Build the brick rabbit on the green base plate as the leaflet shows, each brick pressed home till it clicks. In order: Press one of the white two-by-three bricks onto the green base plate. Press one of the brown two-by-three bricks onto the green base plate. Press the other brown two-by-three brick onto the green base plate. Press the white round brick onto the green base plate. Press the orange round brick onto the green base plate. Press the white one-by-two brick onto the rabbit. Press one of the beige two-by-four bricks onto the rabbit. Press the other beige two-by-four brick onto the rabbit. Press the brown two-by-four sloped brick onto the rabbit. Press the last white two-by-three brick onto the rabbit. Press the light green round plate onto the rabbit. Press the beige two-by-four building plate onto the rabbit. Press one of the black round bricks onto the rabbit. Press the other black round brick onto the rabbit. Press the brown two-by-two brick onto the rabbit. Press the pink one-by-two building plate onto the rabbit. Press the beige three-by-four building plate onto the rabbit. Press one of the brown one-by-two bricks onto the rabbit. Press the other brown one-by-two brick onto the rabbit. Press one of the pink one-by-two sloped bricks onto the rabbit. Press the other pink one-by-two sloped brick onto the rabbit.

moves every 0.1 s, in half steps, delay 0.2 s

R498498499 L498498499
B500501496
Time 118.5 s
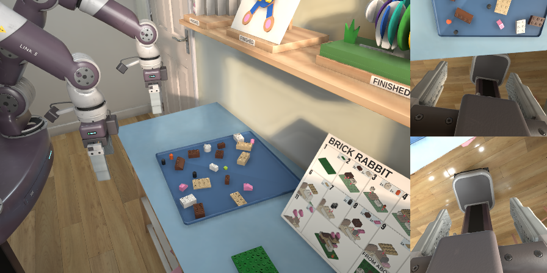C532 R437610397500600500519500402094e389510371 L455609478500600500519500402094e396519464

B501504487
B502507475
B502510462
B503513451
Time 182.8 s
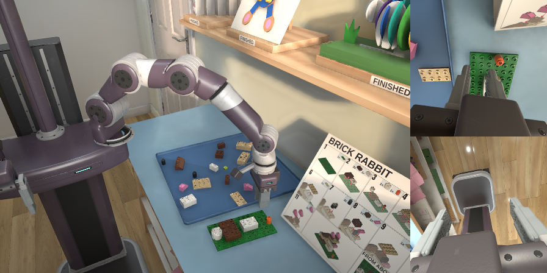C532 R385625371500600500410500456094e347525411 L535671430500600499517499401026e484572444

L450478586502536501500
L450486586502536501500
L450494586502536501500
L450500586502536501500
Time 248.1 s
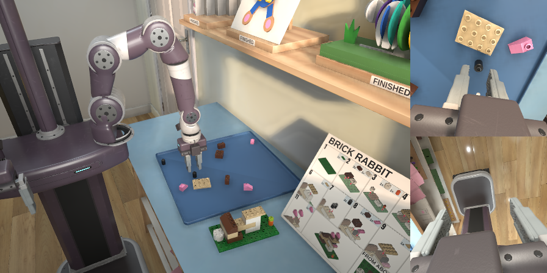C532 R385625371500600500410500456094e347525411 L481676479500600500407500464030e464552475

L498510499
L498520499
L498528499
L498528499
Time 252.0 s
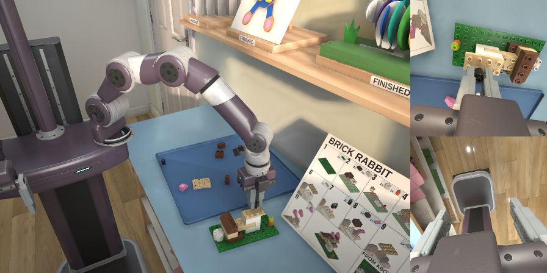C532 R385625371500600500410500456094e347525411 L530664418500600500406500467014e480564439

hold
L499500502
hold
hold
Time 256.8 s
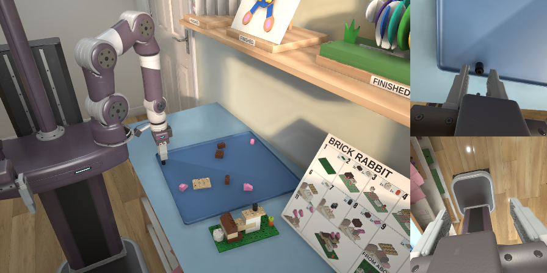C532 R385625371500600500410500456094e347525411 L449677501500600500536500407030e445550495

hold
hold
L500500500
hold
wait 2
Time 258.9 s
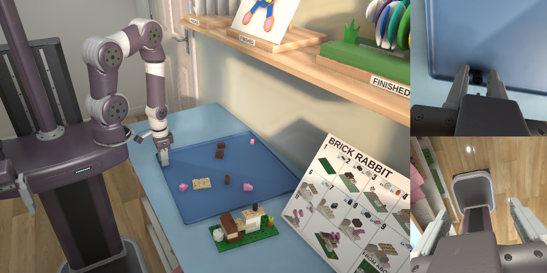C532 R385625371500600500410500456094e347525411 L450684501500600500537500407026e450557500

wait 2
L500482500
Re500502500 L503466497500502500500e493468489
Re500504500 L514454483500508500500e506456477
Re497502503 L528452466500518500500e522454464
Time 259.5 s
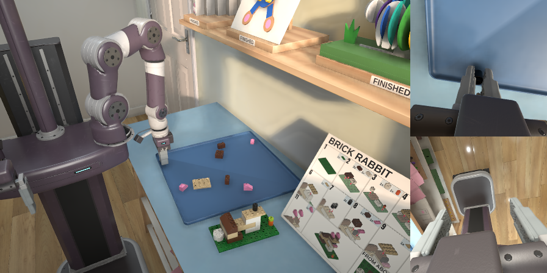C532 R385625371500600500410500456094e347525411 L450682501500600500537500407014e449556499

Re497502503 L546468448500528500500e546470455
L559490435498534499500e556490445
Re500502500 L563498430497536500500e557500438
L563498430498536499500e550500437
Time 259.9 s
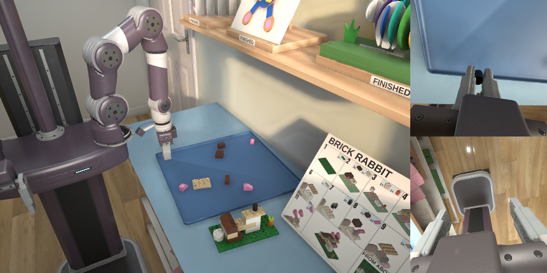C532 R384625371500600500410500456094e347526411 L456673494500600501525501403014e454547492

Re500500500 L560496431498536499500e550498437
L560494431498536499500e537498437
L559492432500538500500e521498437
L560490431500538497500e516500440
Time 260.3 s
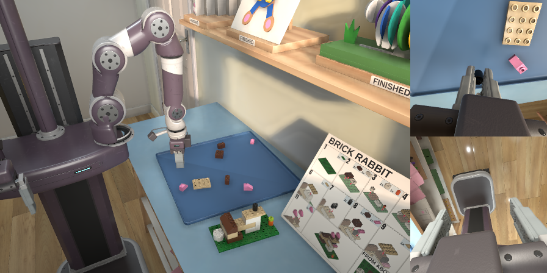C532 R385625371500600500410500456094e347526411 L471673479499600500499500400014e465546477

L559488429498536499500e515500445
Re501496498 L560484428498536499500e507500451
L563482428498538499500
L562480429498538499500
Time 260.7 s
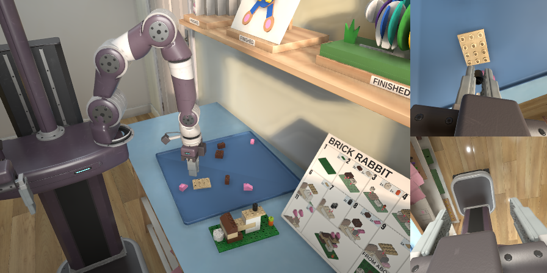C532 R385625371500600500410500456094e347526411 L484671464500600501472500404014e468546464

L562480429497536500500
L562480429499536502500
L562480429500536500500
L560480431498536499500
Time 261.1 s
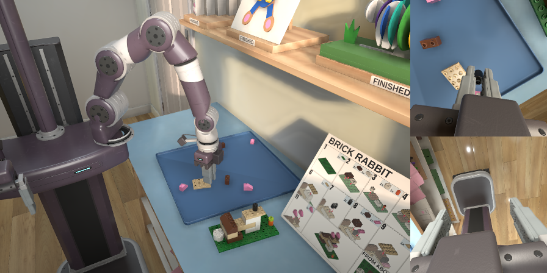C532 R385625371500600500410500456094e347526411 L498667449500600500446500416014e470546455

L560480431498538499500
L560480431498538499500
L560480431498536499500
L561480433498536499500
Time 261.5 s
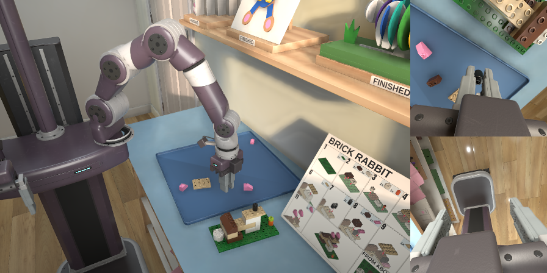C532 R385625371500600500410500456094e347526411 L512663434499600501425500434014e473550447

L559482435498534499500
L554484438498532499500
L537494455498524499500
L520504475498514499500
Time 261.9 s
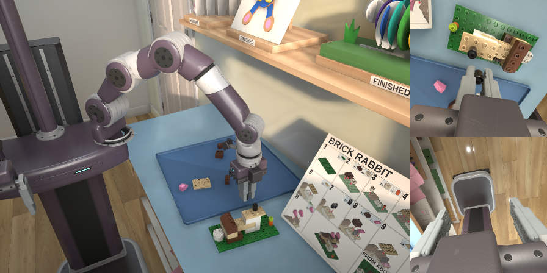C532 R385625371500600500410500456094e347526411 L526659420499600501410499456014e478557440

L509504489
L501500498
hold
hold
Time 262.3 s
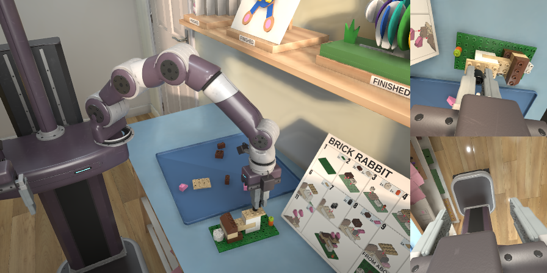C532 R385625371500600500410500456094e347526411 L532659413499600500406499467014e481562436

hold
hold
hold
L496496502
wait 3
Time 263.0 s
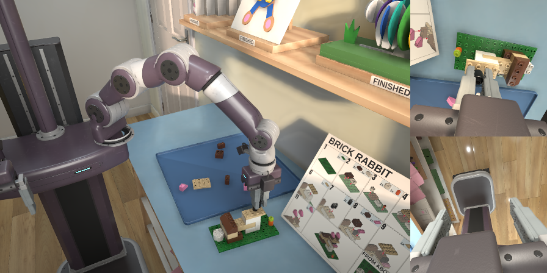C532 R385625371500600500410500456094e347526411 L532659413499600500406499467014e481562436

L496510502501502498500
L496524502
L497528503
L497524503
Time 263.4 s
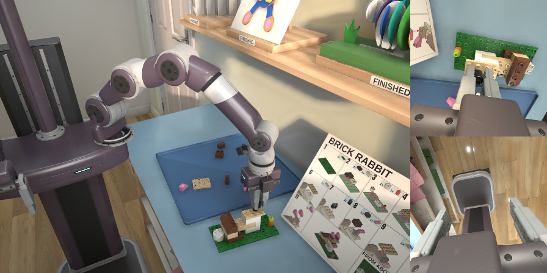C532 R385625371500600500410500456094e347526411 L531661413500600501405500468014e481562436

L497512503
hold
hold
L497498500
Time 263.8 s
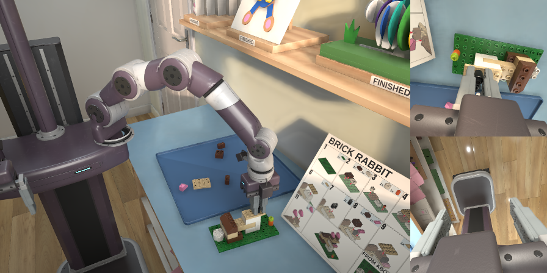C532 R385625371500600500410500456094e347526411 L532665414500600501405500468014e482565436

L497500500
L499506502
L500512500
L499512502
L497508500
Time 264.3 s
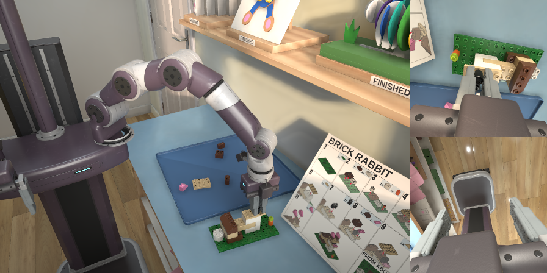C532 R385625371500600500410500456094e347526411 L531666413500600501405500468014e483566436

hold
hold
L496504502
L497500500
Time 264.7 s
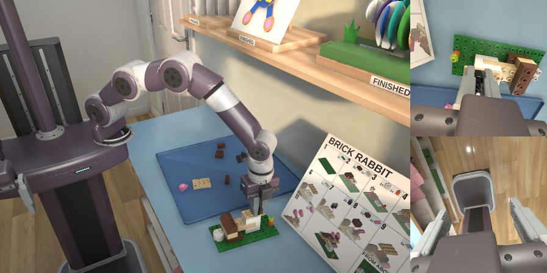C532 R385625371500600500410500456094e347526411 L532667413500600501405500468014e483566435

hold
L497500500500500500512
hold
hold
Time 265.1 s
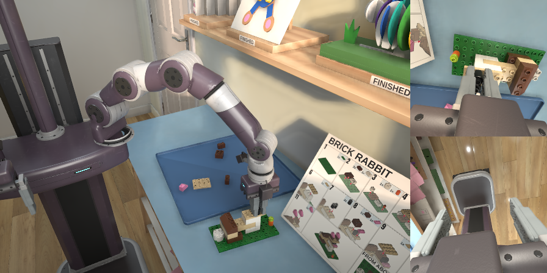C532 R385625371500600500410500456094e347526411 L532667413500600501405500468014e483566435

hold
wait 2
L499496502
hold
hold
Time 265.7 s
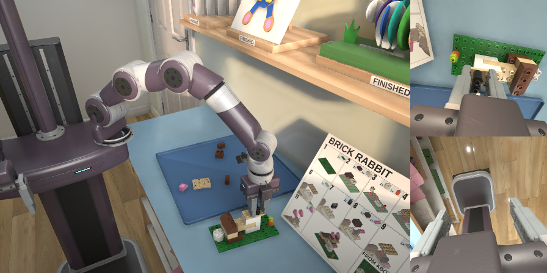C532 R385625371500600500410500456094e347526411 L532667413500600501405500468026e483566435

L497482500
L496466505
L490464531500492500500
L483470561500482500500
L478488583500476500500
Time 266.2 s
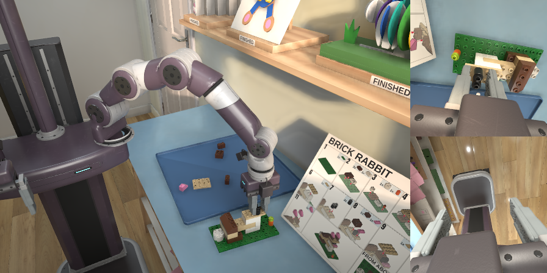C532 R385625371500600500410500456094e347526411 L532664414500600501405500468026e482564436

L475504596500472500500
L472514602500468500500
L472516602500468500520
L472514602500470500500
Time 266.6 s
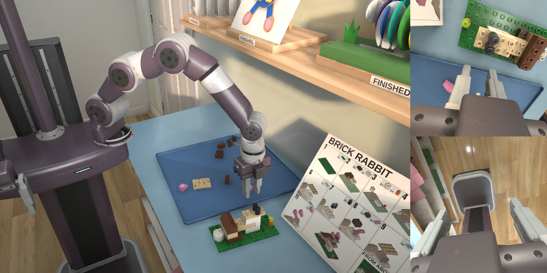C532 R385625371500600500410500456094e347526411 L527661430500600500412500453026e479556445

L472514602502470501500
L471514603502468501500
L472514602501468498500
L472516602503470500500
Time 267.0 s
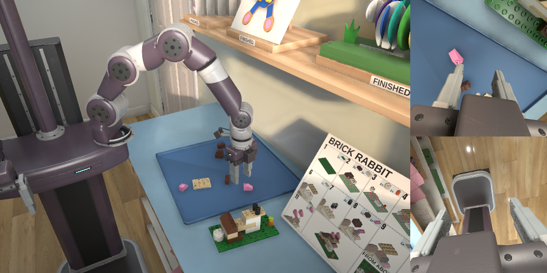C532 R385625371500600500410500456094e347526411 L521665452500600500425500433046e479553457

L472516602502470501500
L471516603502468501500
L473516605501468498500
L472516602501470498500
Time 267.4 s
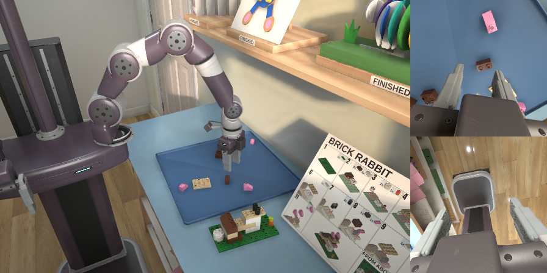C532 R385625371500600500410500456094e347526411 L515669474500600500443500418046e478553470

L472514602502470501500
L475514599502470501500
L477516590503472500500
L483518564503480500500
